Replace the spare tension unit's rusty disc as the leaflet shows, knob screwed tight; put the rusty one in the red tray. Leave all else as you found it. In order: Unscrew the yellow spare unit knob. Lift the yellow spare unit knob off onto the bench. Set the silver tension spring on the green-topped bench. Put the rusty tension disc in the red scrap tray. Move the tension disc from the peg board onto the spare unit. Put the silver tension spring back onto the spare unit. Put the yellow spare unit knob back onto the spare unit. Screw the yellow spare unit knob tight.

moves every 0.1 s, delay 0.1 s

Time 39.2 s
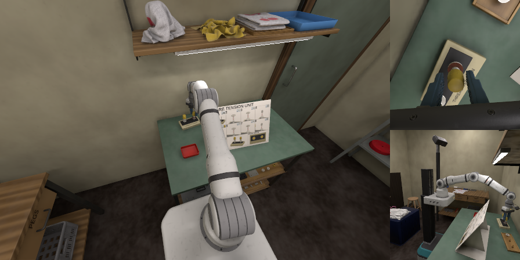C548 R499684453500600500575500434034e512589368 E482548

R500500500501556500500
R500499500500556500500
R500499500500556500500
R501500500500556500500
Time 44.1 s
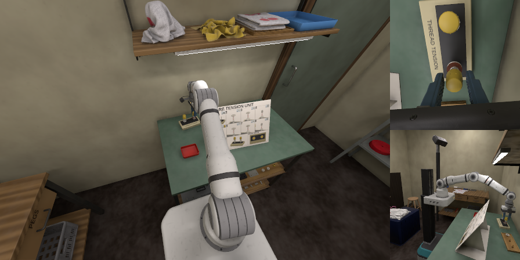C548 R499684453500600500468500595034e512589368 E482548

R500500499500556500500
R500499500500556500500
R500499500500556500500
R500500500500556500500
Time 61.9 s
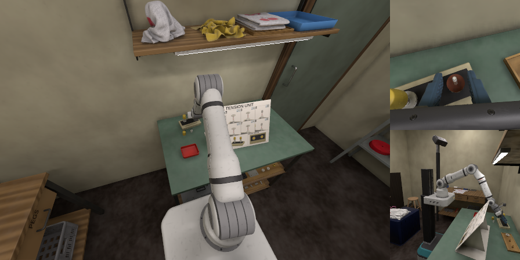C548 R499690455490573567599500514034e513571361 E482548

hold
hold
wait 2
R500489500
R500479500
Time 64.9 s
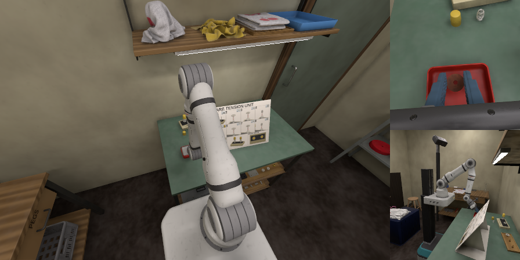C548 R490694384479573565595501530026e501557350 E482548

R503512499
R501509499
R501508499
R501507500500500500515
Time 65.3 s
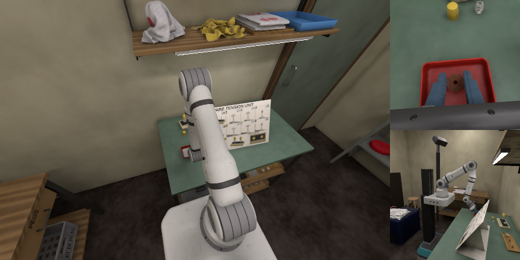C548 R491698383480573565596501529026e501562354 E482548

R500505500
hold
hold
hold
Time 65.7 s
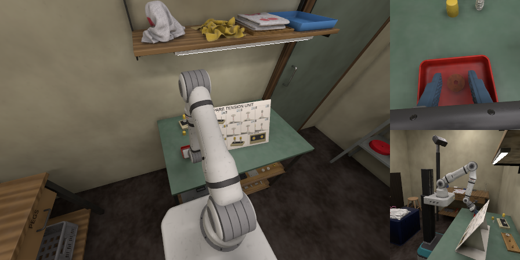C548 R492700383480573565596501529041e500565355 E482548

hold
R500486500
R500473502499500499500
R501470513494501498500
R501474528489503497500
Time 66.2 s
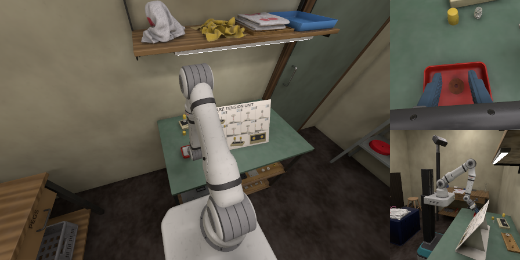C548 R492693384481574564596500529041e502558351 E482548

R501482538485504496500
R501489541483504495500
R500491542482503495500
R500491543481503496500
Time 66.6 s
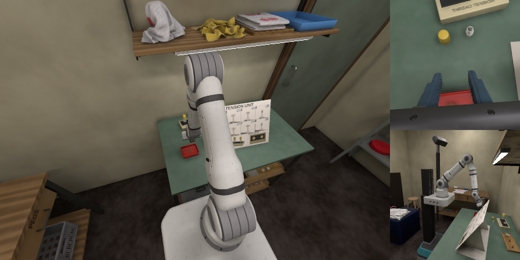C548 R492687398487586550597500524041e506547343 E482548

R503492544482504496500
R507493545483504496500
R512496546484505496500
R516498547486505497500
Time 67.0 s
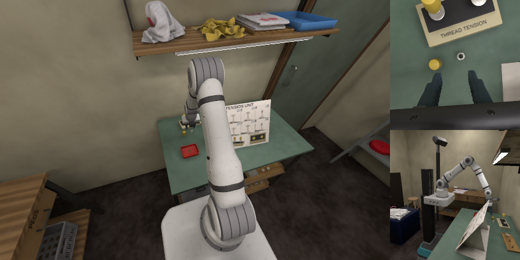C548 R494683420495597523598501518041e509552348 E482548

R522500546489506498500
R528503544493506499500
R534506541497506499500
R538508538501506500500
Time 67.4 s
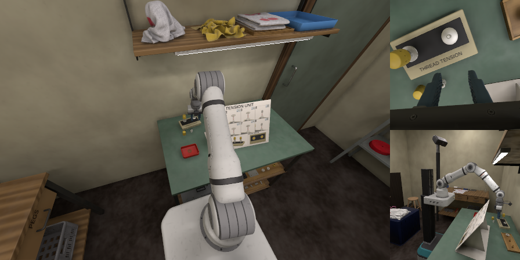C548 R504684440499600509600500510041e513567359 E482548

R540510535503506500500
R542512533505506500500
R543513532505506500500
R541512530505505500503
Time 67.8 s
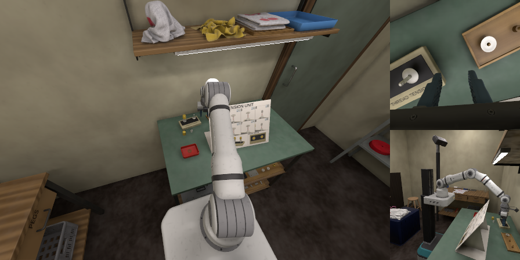C548 R522689455500599513600500501041e522581366 E482548

R533510523503504500500
R523509516501503499500
R513507509499502499500
R506505504497501500500
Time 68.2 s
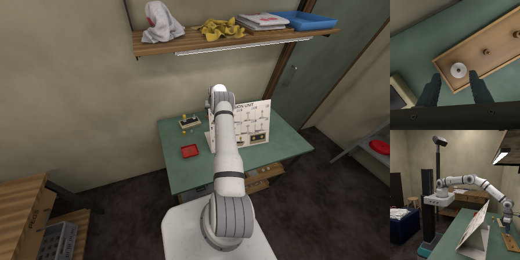C548 R534693464501599515600500495044e530594370 E482548

R502502501
R501501500
R500500500
hold
R500501500500500500497
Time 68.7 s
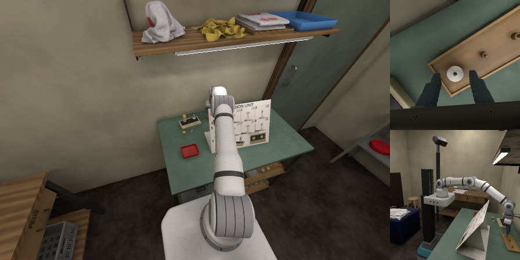C548 R536694464501599513600500494044e531599371 E482548

R500505499
R500510500500500500494
R500512500
R500511500
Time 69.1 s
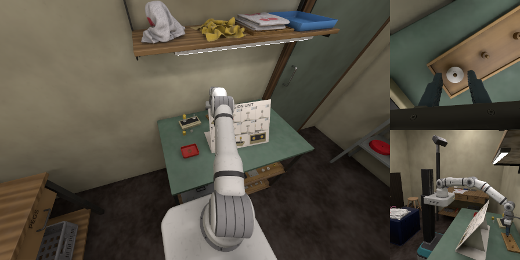C548 R536696464501599512600500494038e531601372 E482548

R500506499
hold
R500499500
R500500500500500500462
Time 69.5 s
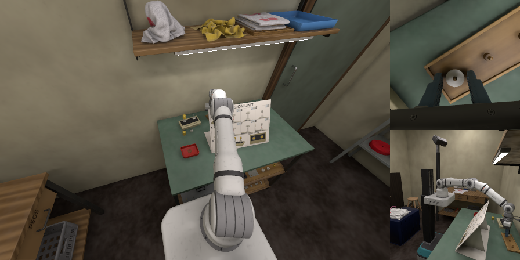C548 R536700464501599512600500494038e531603372 E482548

R500500500
hold
hold
hold
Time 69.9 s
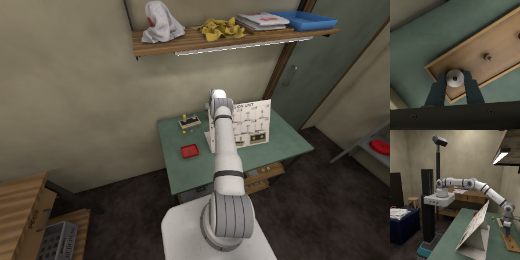C548 R535700464501599512600500494026e531603372 E482548

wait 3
R500489500
R499478499
R494466498500499500500
R487463495500498500500
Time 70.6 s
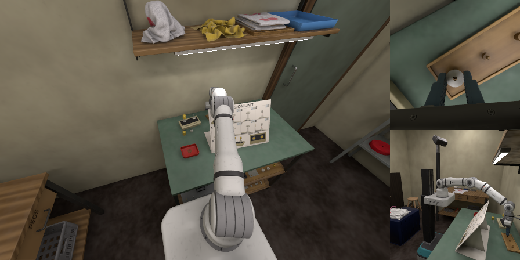C548 R535695464501599513600500494026e531600371 E482548

R474468492500496500500
R462478488500494500500
R455486486499493500500
R453490485499493500500
